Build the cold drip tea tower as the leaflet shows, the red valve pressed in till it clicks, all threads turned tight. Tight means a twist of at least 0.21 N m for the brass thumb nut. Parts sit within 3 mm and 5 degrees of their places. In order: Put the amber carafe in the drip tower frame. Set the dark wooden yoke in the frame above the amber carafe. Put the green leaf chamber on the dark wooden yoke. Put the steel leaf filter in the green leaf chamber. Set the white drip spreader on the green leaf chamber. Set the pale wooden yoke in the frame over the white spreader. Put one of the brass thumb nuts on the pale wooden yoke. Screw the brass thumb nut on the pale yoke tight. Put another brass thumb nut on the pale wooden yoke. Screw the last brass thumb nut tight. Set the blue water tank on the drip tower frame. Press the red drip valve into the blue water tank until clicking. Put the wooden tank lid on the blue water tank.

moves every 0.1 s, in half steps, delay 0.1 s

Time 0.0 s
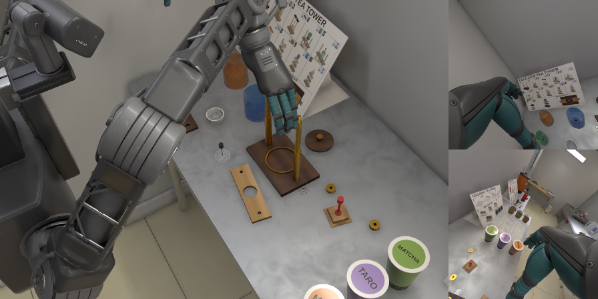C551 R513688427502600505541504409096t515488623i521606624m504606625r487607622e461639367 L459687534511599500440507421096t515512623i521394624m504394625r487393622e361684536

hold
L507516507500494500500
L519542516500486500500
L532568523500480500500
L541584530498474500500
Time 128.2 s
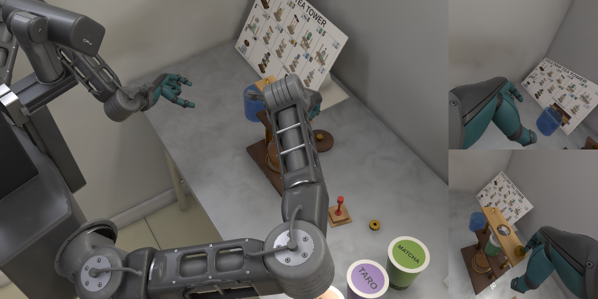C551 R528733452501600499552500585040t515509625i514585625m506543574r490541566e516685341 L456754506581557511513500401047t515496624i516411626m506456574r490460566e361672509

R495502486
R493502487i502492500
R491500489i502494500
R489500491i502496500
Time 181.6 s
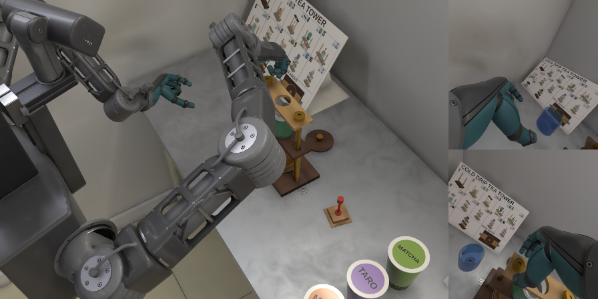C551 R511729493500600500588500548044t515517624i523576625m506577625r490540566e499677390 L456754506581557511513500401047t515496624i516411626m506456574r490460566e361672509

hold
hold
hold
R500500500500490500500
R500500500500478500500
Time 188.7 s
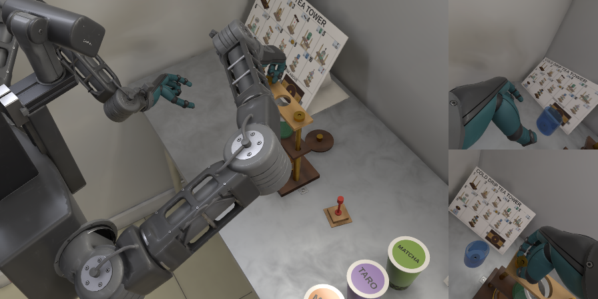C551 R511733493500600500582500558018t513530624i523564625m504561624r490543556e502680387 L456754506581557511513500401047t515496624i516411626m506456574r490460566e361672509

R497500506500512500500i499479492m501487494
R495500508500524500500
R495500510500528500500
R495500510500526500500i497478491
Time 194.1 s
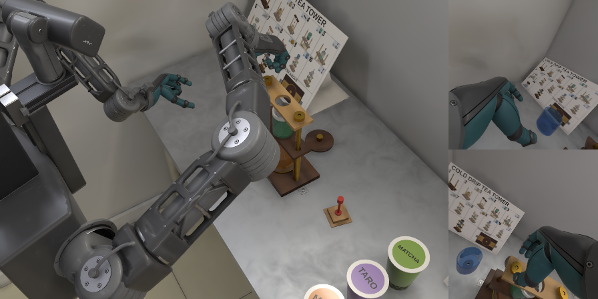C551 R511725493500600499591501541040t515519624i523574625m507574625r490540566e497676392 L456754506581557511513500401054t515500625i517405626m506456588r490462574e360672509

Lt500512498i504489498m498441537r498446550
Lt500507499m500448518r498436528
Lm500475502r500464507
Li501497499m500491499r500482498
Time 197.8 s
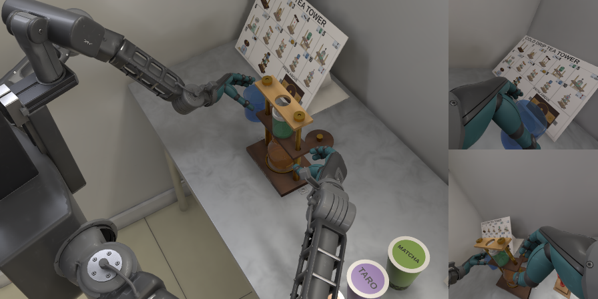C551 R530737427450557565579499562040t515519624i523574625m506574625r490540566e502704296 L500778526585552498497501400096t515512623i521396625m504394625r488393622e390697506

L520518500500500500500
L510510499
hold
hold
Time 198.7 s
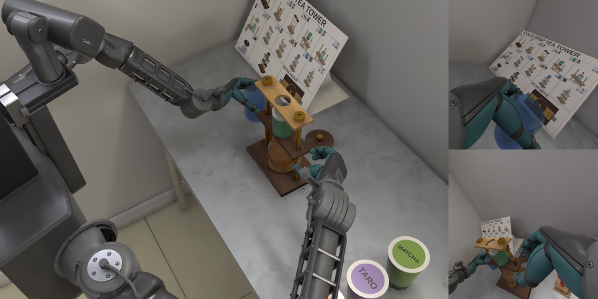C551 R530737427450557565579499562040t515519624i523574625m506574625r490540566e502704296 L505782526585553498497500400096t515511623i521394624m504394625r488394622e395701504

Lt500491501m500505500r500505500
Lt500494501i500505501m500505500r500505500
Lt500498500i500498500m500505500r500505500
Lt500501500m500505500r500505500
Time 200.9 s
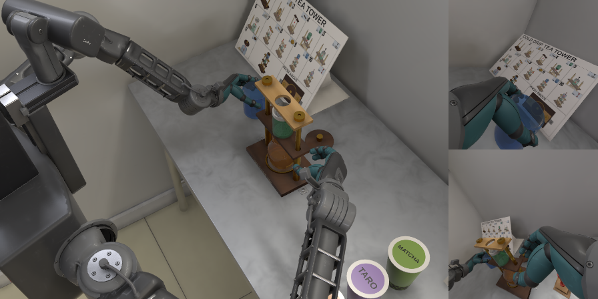C551 R530737427450557565579499562040t515519624i523574625m506574625r490540566e502704296 L503775524585553499498500400080t515500625i521403626m504406625r488407621e393695505

L450442433502488500500
L445446425502486500500
L443452421500486500500
L441456418500486500500
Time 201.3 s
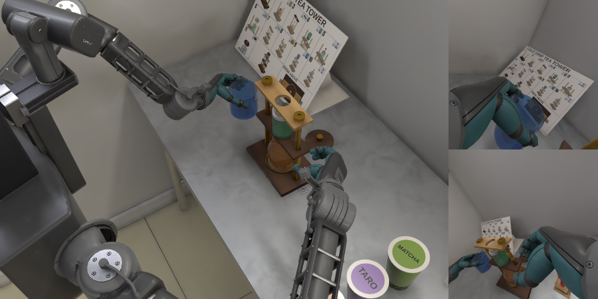C551 R530737427450557565579499562040t515519624i523574625m506574625r490540566e502704296 L491762510585552507508501400080t515500625i521403627m504406625r488408621e387682505

L441458416500486500500
L443458415500486498500
L445458415500486498500
L449458415500486498500
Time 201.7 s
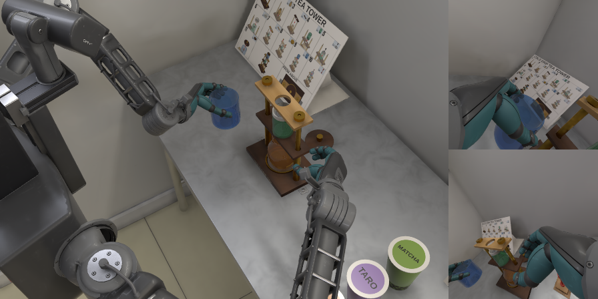C551 R530737427450557565579499562040t515519624i523574625m506574625r490540566e502704296 L478753493584552516518501402080t515500625i521403627m504406625r488408621e387676502

L454454413502488500500
L462448412502490498500
L475442415500492498500e534458457
L500436430500498498500e529434442
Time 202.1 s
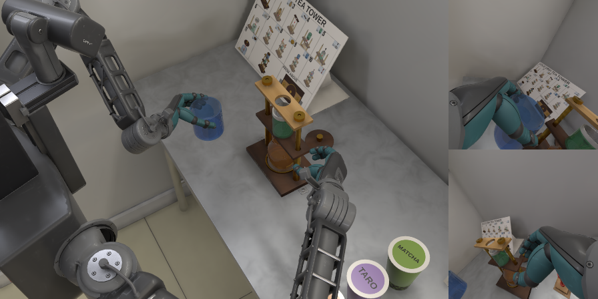C551 R530737427450557565579499562040t515519624i523574625m506574625r490540566e502704296 L469744477583551523526502403080t515500625i521403627m503406625r488408621e391672499

L527432448500504498500e513430445
L555432473498512498500e493450467
L575436493498520500500
L587438510500524502500t499485501i501503501
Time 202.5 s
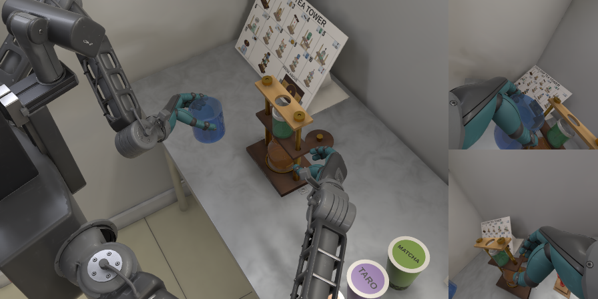C551 R530737427450557565579499562040t515519624i523574625m506574625r490540566e502704296 L474730466584550520523501403080t515500625i521403627m503406625r488408621e394660489

L591444518500526502500
L594450523498526500500e485470485
L594454529500526500500e493434441
L594458531500528500500e502420412
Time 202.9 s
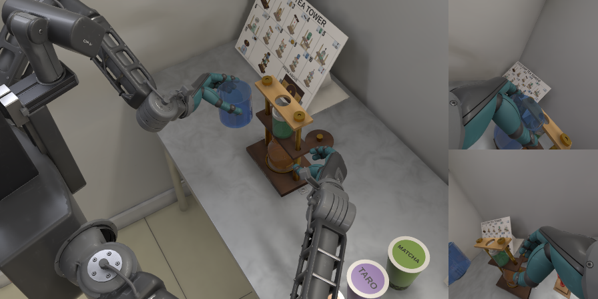C551 R530737427450557565579499562040t515519624i523574625m506574625r490540566e502704296 L493719468586551505506500400081t514500625i522401626m503407625r488408621e390655488

L591462532500526502500e515436405
L582472531500522502500e525462420
L570484528500520502500e529486440
L550500521500516500500e527504472
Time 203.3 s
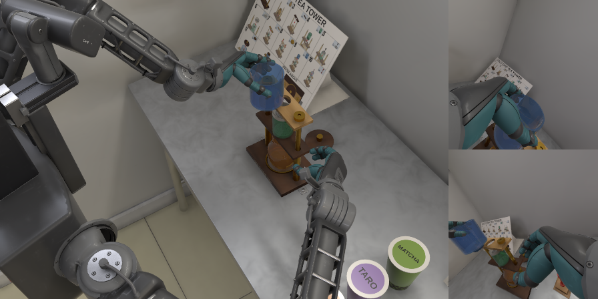C551 R530737427450557565579499562040t515519624i523574625m506574625r490540566e502704296 L514711473584552488485500401081t514500625i522401626m503407625r488408621e394642467

R500500500 L533514515502510500500
L515514509
hold
L500500500t501485500i499506501m501509499
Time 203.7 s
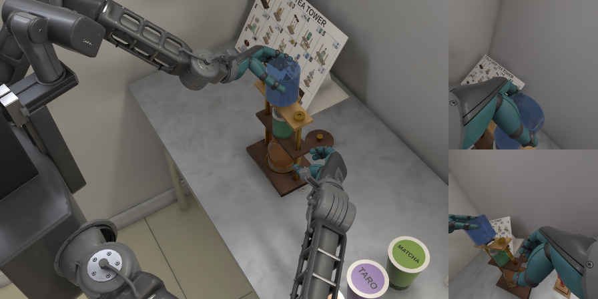C551 R530737427450557565579499562040t515519624i523574625m506574625r490540566e502704296 L520712476583553483479501402081t514500625i522401626m503407625r488408621e397644467

hold
hold
L502504502t501485501i500502501m501509500r499502501
L504506504
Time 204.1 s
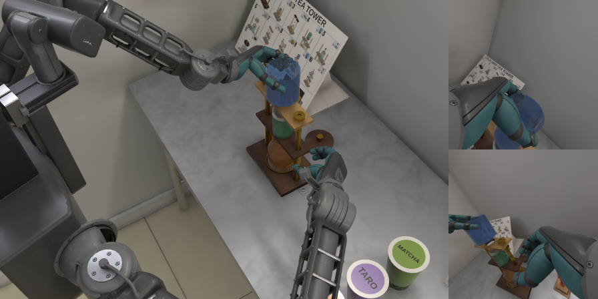C551 R530737427450557565579499562040t515519624i523574625m506574625r490540566e502704296 L520712476583553483479501402080t515500624i521403627m504407625r488408621e398644467

L504508504e503510512
L502510502e503510516
L500512500
L500512498
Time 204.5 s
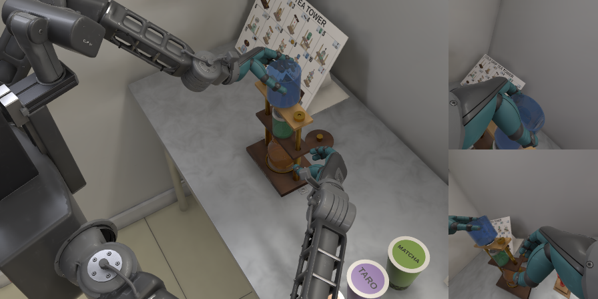C551 R530737427450557565579499562040t515519624i523574625m506574625r490540566e502704296 L520715476583553483479501402082t515501625i521400626m504407626r487408622e399646469

L500512498
L500512500
L500512500t500484501i499506501r501501500
L500510500
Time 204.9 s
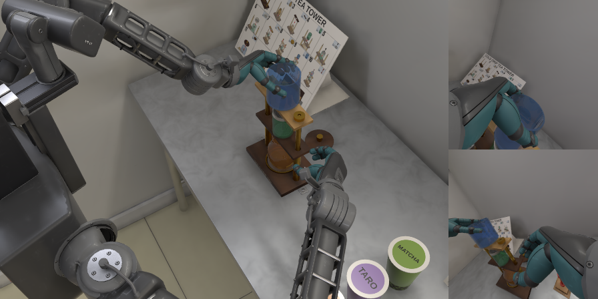C551 R530737427450557565579499562040t515519624i523574625m506574625r490540566e502704296 L520717476583553483479501402082t515500625i521400626m504407626r487408622e399647470

L500508500
L500506500
Li500501500
hold
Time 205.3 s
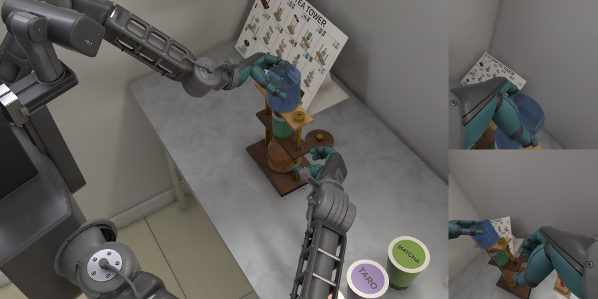C551 R530737427450557565579499562040t515519624i523574625m506574625r490540566e502704296 L520719476583553483479501402080t515500625i521403626m504407626r488408622e400648470

hold
Lt499490501m500506500r500501500
Lt500498500i500501500m500502500
Lt500502500i500498500m500499500r500499500
Lt500504500i500496499m500497500r500496500
Lt499507500i500495499m500491500r500491500
Lt499511498i500494498m500488500r500488500
Lt500507499r500490500
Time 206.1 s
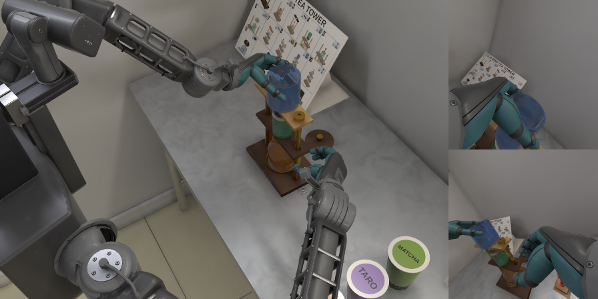C551 R530737427450557565579499562040t515519624i523574625m506574625r490540566e502704296 L520719476583553483479501402093t515507624i521398625m505400626r488401622e400648470

hold
hold
hold
hold
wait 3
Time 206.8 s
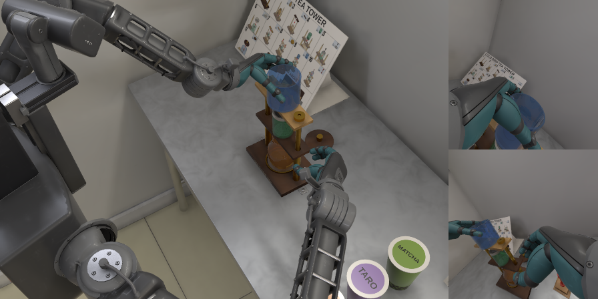C551 R530737427450557565579499562040t515519624i523574625m506574625r490540566e502704296 L520719476583553483479501402096t515513623i521395624m504393626r488393622e400648470

Lm499500500
hold
Lt500499500
hold
Lt499500500
Lt499501499
Lt499503498
Lt500503498
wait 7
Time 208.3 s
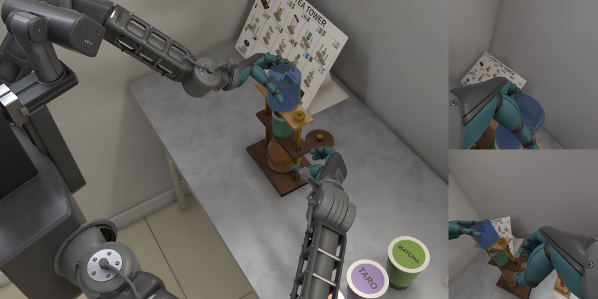C551 R530737427450557565579499562040t515519624i523574625m506574625r490540566e502704296 L520719476583553483479501402096t515516620i521395624m504393626r488393622e400648470

hold
hold
hold
hold
Lt501500500
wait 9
Lt499500500
hold
hold
hold
hold
hold
hold
hold
Lt501499501
hold
hold
L496496500t500498502
L482488502t500497502
L469482505
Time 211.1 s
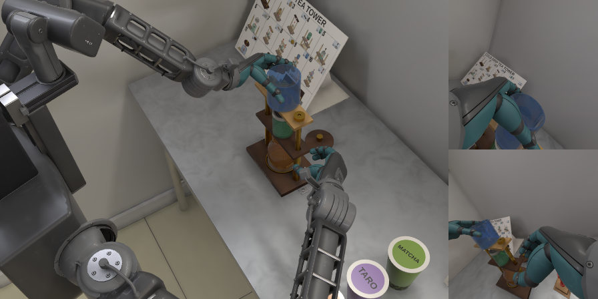C551 R530737427450557565579499562040t515519624i523574625m506574625r490540566e502704296 L520719476583553483479501402096t515515621i521395624m504393626r488393622e400648470

L461478509
L461476509
L461474509
L463478507
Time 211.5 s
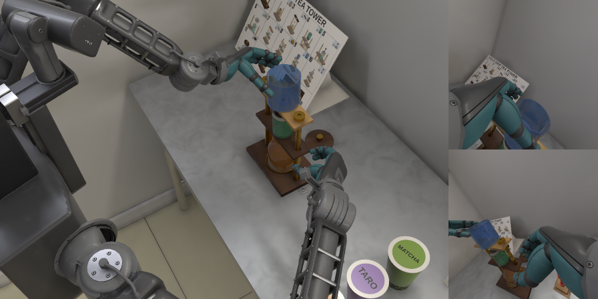C551 R530737427450557565579499562040t515519624i523574625m506574625r490540566e502704296 L512713478583553483479501402096t515513623i521395624m504393626r488393622e390642472

L478486504
hold
hold
hold
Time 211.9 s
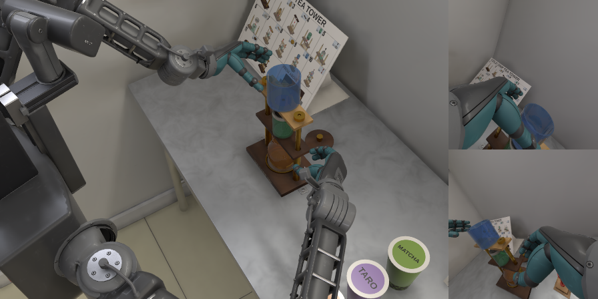C551 R530737427450557565579499562040t515519624i523574625m506574625r490540566e502704296 L508711479583553483479501402096t515513623i521395624m504393626r488393622e387640472

hold
hold
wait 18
R514516503493500493500t500502500i500498500m500498500 L476502498500494498500e483498511
R530534505483498486500t500506500r500500499 L450506494500486498500e469504529
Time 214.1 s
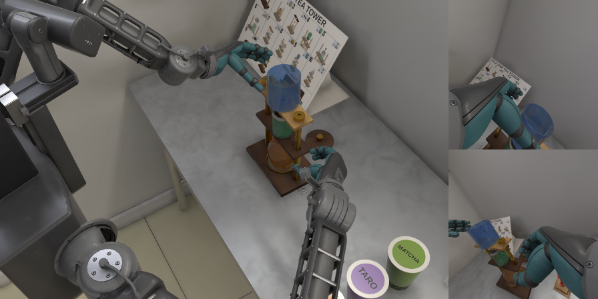C551 R531738427451559564579499562040t515519624i523574625m506574625r490540566e503704297 L506711479584552484481501402096t515513623i521395624m504393626r488393622e386640473

R539550510478496482500t500502500r500499500 L437520486500478496500e478516540
R545558512474496478500t500507499i500497500m500496499r500500499 L435538482501470494500e503520528
R545556510472498475500t500498500i500500501m500500501r500500501 L438552476501466494500e524528520
R541548510470498473500m500501500 L440556477500464496500e536540523
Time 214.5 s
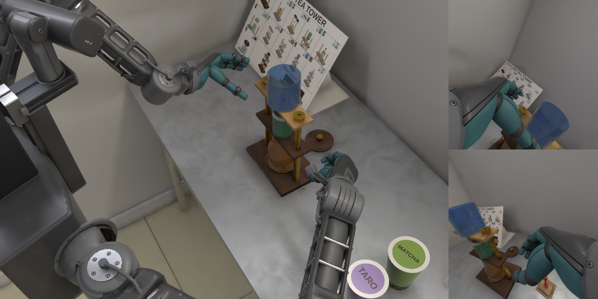C551 R539748428458574552577499564031t515525624i523571625m506571625r490540565e507704303 L494716477587549499498502400096t515513623i521395624m504393626r488393622e384643478

R533538509470496473500i500501500 L435552484500464498500e534542525
R527526508472496473500 L428546494500464500500e528542527
R523520508472498473500 L419534505495466506500e505534533
R522520506470498473500 L414526514493466511500e488518527
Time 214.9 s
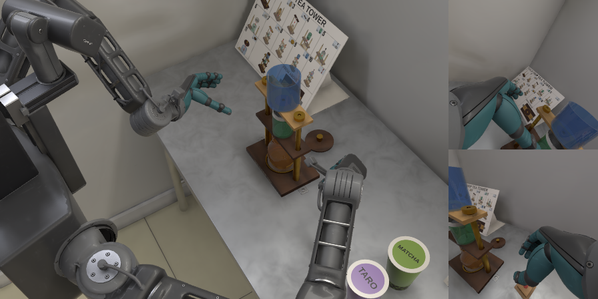C551 R547756429472590533575499566036t515521624i523572625m506573625r490540566e511703311 L480726475585549521524501403096t515513623i521395624m504393626r488393622e390651483

R519518508470498473500 L417528513493468511500
R517522508472498475500e513488539 L426536501495468510500
R516530505472498475500e512490541 L442536493497472508500
R516536505474498478500e511496539 L459532492499480506500
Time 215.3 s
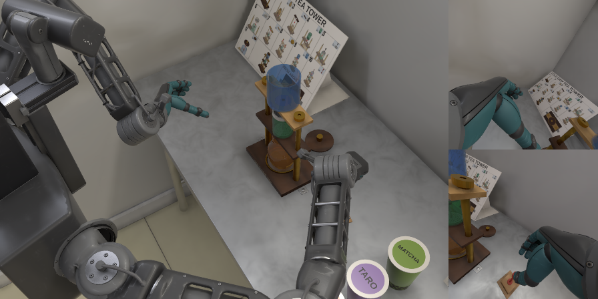C551 R551761430489599512574500567036t515521624i523572625m506573625r490540566e514701319 L462733478574556537545499411096t515513623i521395624m504393626r488393622e390654487

R510546503481498484500e509504535 L478520496500488504500
R506548503489500489500
R502532500 L500500498
hold
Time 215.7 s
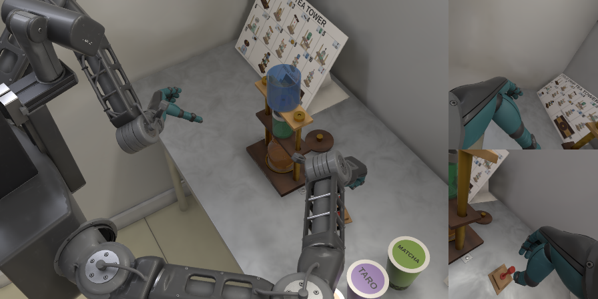C551 R554771430500600500574500568036t515521624i523572625m506573625r490540566e516702326 L458736477570557543552500414096t515513623i521395624m504393626r488393622e393656486

L500500500
R500500500
Rt500501500i500499500
R500510500t500503500m500499500r500500499
R500526500t501511498i500495499m500495499r500500498
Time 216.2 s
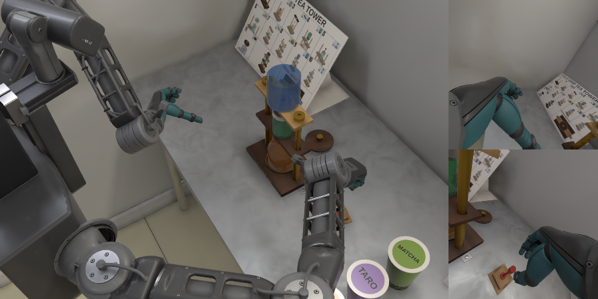C551 R554771430500600500574500568036t515522624i523572625m506573625r490540566e516702326 L458736477570557542552500414096t515513623i521395624m504393626r488393622e393656486

R500538500500498500500t500504500i500498500m500498500r500500499
R500542500t501512498i500494499m500494499r500500498
R500540498t500501500i500499500m500499500r500500501
R500532500t500510498i500495499m500495499r500500499
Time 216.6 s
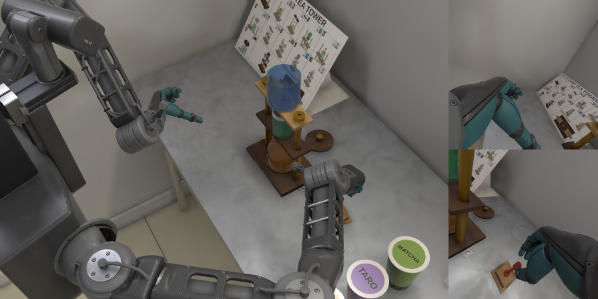C551 R554780430500600500573500568019t516533623i523567625m506567624r490540564e516705328 L458736477570558542552500414096t515513623i521395624m504393626r488393622e393656486

R500520500t499492502i500502501m500501501r500500502
Rr500500501
hold
R500500500t500497500
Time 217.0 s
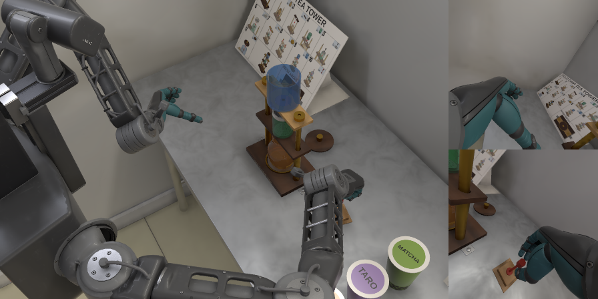C551 R554783430500600500573500568027t515526625i523568625m506568625r490540566e516706328 L458736477570557542552500414096t515513623i521395624m504393626r488393622e393656486

Rm500501500
hold
hold
hold
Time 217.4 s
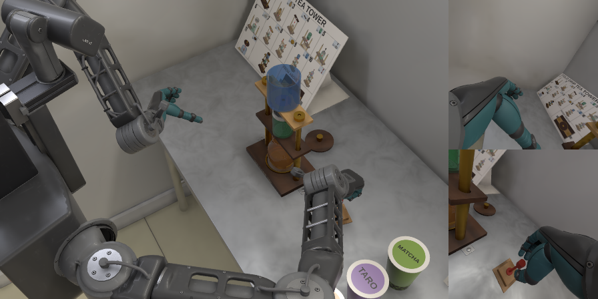C551 R554783430500600500573500568028t515525624i523568625m507569625r490540566e516706328 L458736477570557542552500414096t515513623i521395624m504393626r488393622e393656486

hold
Rt500504500i500495500m500495500
hold
Rt500504500i500494500m500495500
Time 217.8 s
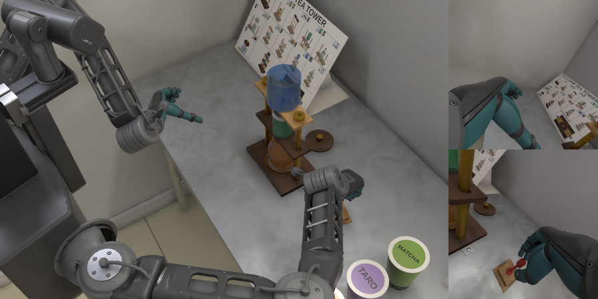C551 R554783430500600500573500568022t515528624i523565626m507565625r490540566e516706328 L458736477570557542552500414096t515513623i521395624m504393626r488393622e393656486

Rt500504500i500494500m500495500
Ri500494500m500495500
Rt500503500i500494500m500495500
Rt500504500i500494500m500495500
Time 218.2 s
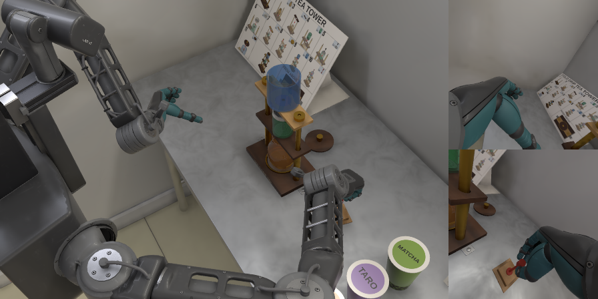C551 R554783430500600500573500568013t515531624i524559626m507560625r490540566e516706328 L458736477570557542552500414096t515513623i521395624m504393626r488393622e393656486

Rt500499500i500497500m500495500
Ri500500499m500497500
Rt501511497i499494498m499497498r500500499
Rt502522493i498491496m499494496r500500497
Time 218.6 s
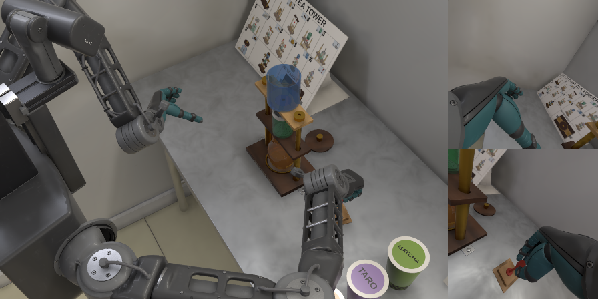C551 R554783430500600500573500568010t515531624i524556625m506556625r490540566e516706328 L458736477570557542552500414096t515513623i521395624m504393626r488393622e393656486

Ri498490496
Rt502518494i498490496m500492496r500500497
Rr500500497
Ri498490496
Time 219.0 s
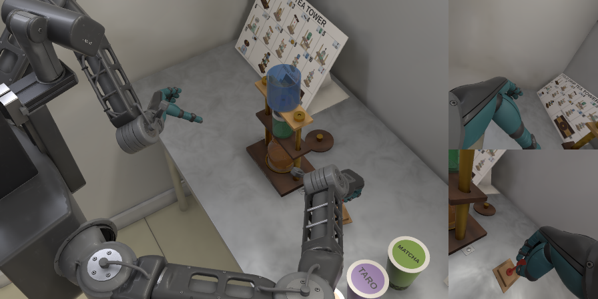C551 R554783430500600500573500568007t515534624i524555625m506557625r490540562e516706328 L458736477570557542552500414096t515513623i521395624m504393626r488393622e393656486

Rt502518494r500500497
hold
Rr500501497
hold
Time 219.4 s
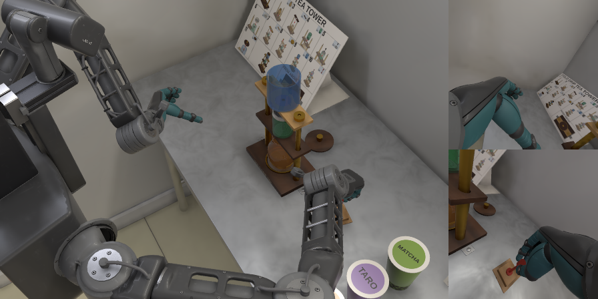C551 R554783430500600500573500568007t515534624i525555625m507557625r490541559e516706328 L458736477570557542552500414096t515513623i521395624m504393626r488393622e393656486

hold
Rr500501499
hold
hold
Rt503518494i497490496r500501499
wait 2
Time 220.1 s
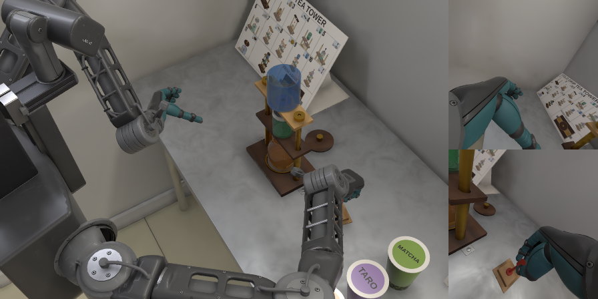C551 R554783430500600500573500568007t515534624i524555625m507557625r490543556e516706328 L458736477570557542552500414096t515513623i521395624m504393626r488393622e393656486

R500486500
R500468500
R500448502
R497434506
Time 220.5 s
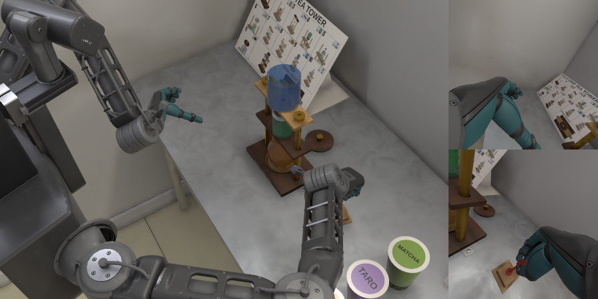C551 R554778430500600500573500568007t515534624i524555625m507557625r490543556e516704327 L458736477570557542552500414096t515513623i521395624m504393626r488393622e393656486

R491418513
R486406519e500466504
R480398526e501460514
R477396530t503519493i497489496m499491496
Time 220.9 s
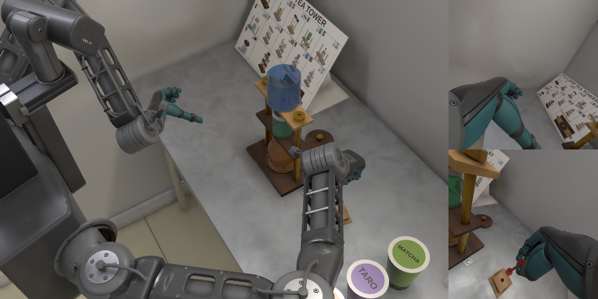C551 R552760433500600500573500568007t515534624i524555625m507557625r490543556e516698328 L458736477570558542552500414096t515513623i521395624m504393626r488393622e393656486

R475398534t503520493
R473400536
R473400536t503521492i497488495
R473400538m499490495
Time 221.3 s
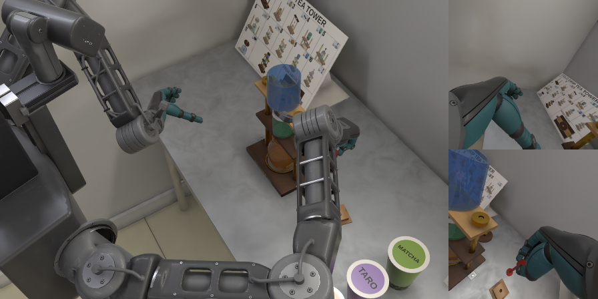C551 R546738440500600500573500568007t515534624i524555626m506556625r490543556e516691334 L458736477570557542552500414096t515513623i521395624m504393626r488393622e393656486

R472400540i497487495
R470400540t504522492e492452545
R470402540
R470402540t504522491i497487494m500490495
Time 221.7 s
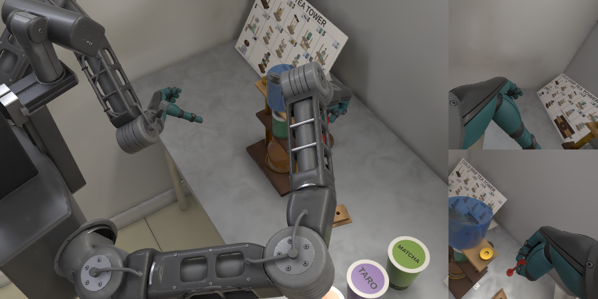C551 R541720448500600500573500568006t515534624i524554626m505556625r490543556e516684340 L458736477570557543552500414096t515513623i521395624m504393626r488393622e393656486

R468406543t504523491i496486494m500489495
R464408547
R459414555
R454424562
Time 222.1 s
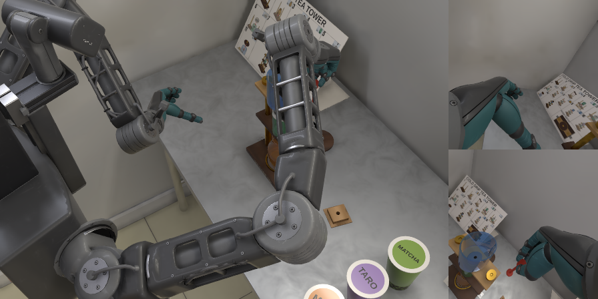C551 R534697458500600500573500568006t515534624i523555626m505556625r490543556e511672356 L458736477570557543552500414096t515513623i521395624m504393626r488393622e393656486

R450444568
R448468570
R457500558
R470528541
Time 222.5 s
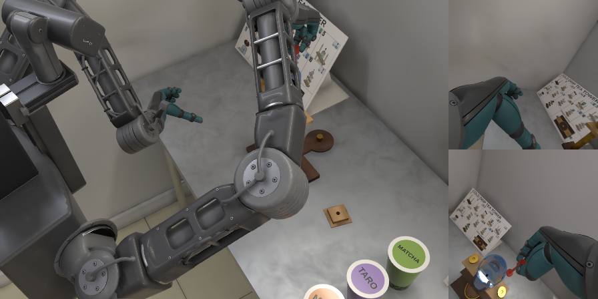C551 R523687473500600500573500568006t515534624i523555626m505556625r490543556e505667370 L458736477570557543552500414096t515513623i521395624m504393626r488393622e393656486

R486554521
R493568507e511518493
R500578500
R500578498
